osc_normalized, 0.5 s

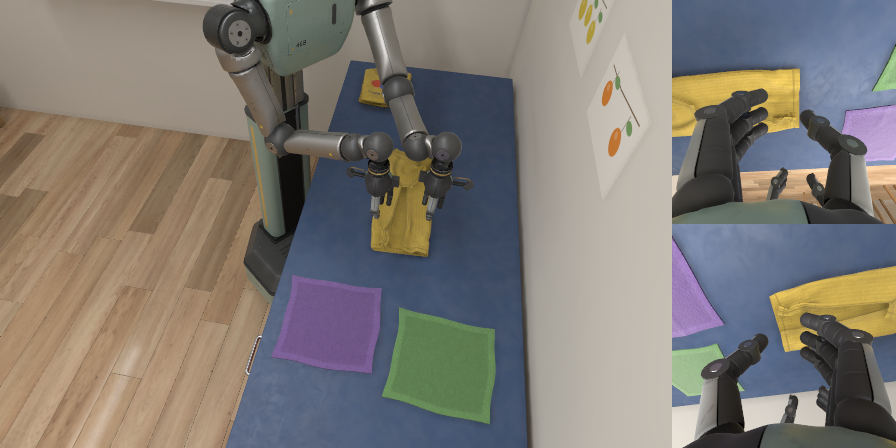R 511 -69 958, 5 6 -100, -56 83 2, 37, tips 0 -28 145, 23 27 147, 0 27 147, -23 27 147. L 614 43 959, 0 -4 -100, 55 -83 3, 37, tips 0 28 145, 23 -27 147, 0 -27 147, -23 -27 147. Base. Camera 1202 -803 2071, -49 41 -77, 63 77 0

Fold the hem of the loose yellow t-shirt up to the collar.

[0.028, 0.048, 0.011, -0.022, 0.003, 0.173, 0.41, 0.000, 0.000, 0.000, 0.000, 0.000, 0.000, 0.000, 0.000, 0.000, 0.000, 0.000, 0.000, 0.023, -0.059, 0.009, -0.022, 0.015, 0.169, 0.41, 0.000, 0.000, 0.000, 0.000, 0.000, 0.000, 0.000, 0.000, 0.000, 0.000, 0.000, 0.000, 0.000, 0.000, 0.000]
